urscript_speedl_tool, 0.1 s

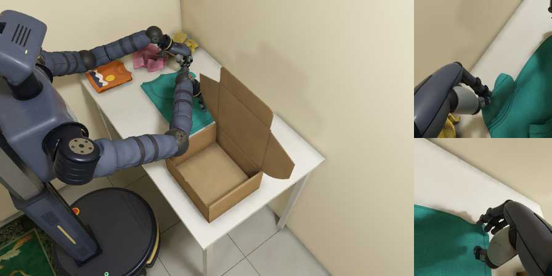R 16 1118 971, 3 100 -5, 98 -2 22, 36, tips 11 21 122, 24 73 128, 4 70 125, -13 71 122, -28 73 109. L -104 1068 1187, 8 100 2, -98 8 -19, 0, tips 15 -41 125, 23 -52 126, 8 -51 126, -13 -47 121, -27 -49 109. Base. Camera 1933, 0 81 59, 100 0 0

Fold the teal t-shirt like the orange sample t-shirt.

speedl(in_tool([0.005, 0.011, 0.002, 0.09, 0.13, -0.04]), a=5) # right
rq_move(161) # right
set_thumb([0.000, 0.000, 0.000]) # right
set_index([0.000, 0.000, 0.000]) # right
set_middle([0.000, 0.000, 0.000]) # right
set_ring([0.000, 0.000, 0.000]) # right
set_little([0.000, 0.000, 0.000]) # right
speedl(in_tool([0.000, 0.000, 0.000, 0.00, 0.00, 0.00]), a=5) # left
rq_move(255) # left
set_thumb([0.000, 0.000, 0.000]) # left
set_index([0.000, 0.000, 0.000]) # left
set_middle([0.000, 0.000, 0.000]) # left
set_ring([0.000, 0.000, 0.000]) # left
set_little([0.000, 0.000, 0.000]) # left
set_base([0.000, 0.000, 0.00])
